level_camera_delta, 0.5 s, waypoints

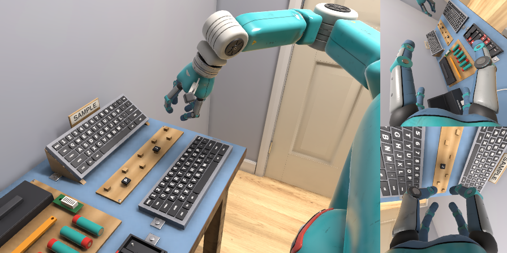R -18 370 600, -41 89 19, -43 -37 82, 36, tips 0 -25 123, 24 0 123, 0 24 123, -24 0 123. L -213 240 128, 12 53 84, 89 31 -33, 126, tips 0 73 123, 73 0 123, 0 -73 123, -73 0 123. Base. Camera 501, 1 58 82, 100 -2 0

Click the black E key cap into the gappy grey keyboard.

R539465574488545559516t500492500i509500500m500509500r491500500 L500500500500500500500 B500500500
